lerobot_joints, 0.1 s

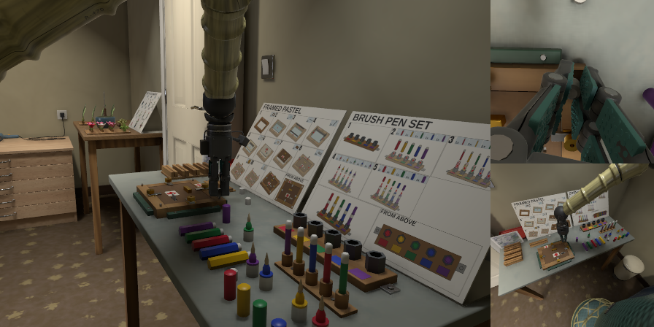R joints 129 23 39 107 -58 -53 84, 706 -84 854, 0 0 -100, -44 -90 0, 11. Torso joints 521. Camera 160 -872 1124, 61 76 -21, 78 -62 2
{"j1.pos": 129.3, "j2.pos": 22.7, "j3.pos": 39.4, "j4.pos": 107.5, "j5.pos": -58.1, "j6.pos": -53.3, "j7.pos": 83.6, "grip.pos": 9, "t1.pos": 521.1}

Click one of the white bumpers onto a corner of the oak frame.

{"j1.pos": 129.0, "j2.pos": 22.6, "j3.pos": 39.4, "j4.pos": 107.4, "j5.pos": -58.1, "j6.pos": -53.2, "j7.pos": 83.6, "grip.pos": 0, "t1.pos": 520.8}
